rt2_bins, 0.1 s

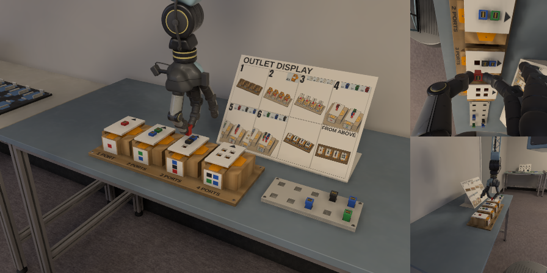R 520 -145 152, 5 1 -100, 97 22 5, 15, tips 0 -21 175, 30 95 176, 0 17 178, -30 95 176. Camera -120 -792 577, 66 60 -46, 68 -74 1

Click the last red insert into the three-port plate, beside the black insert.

0 128 129 128 128 128 128 255 128 128 128 128 128 128 128 128 128 128 128 128
